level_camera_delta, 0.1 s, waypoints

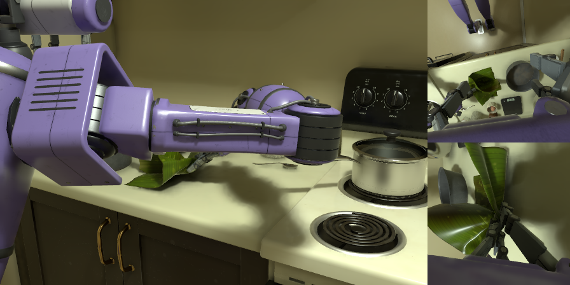R -52 401 1127, -60 72 35, 62 70 -36, 0. L -359 110 1069, 0 100 0, -86 0 52, 128. Camera 452, -1 29 96, 100 2 0

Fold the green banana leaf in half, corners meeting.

R500500500500500501540 L500500500
